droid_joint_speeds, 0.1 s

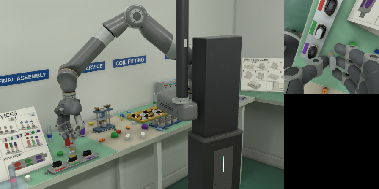R joints -75 42 1 92 -17 52 27, 211 589 923, 3 2 -100, 79 61 3, 11, tips 0 -17 175, 30 14 178, 0 17 179, -30 13 177. Torso joints 797. Base. Camera -1122 881 1434, 87 -43 -24, -45 -89 -3

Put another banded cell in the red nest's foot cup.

[-0.33, 0.23, -0.16, -0.40, 0.07, 0.20, 0.73, 1.00, 0.000, 0.000, 0.000, 0.000, 0.000, 0.000, 0.000, 0.000, 0.000, 0.000, 0.000, 0.000, 0.000, 0.000, 0.000, 0.00]
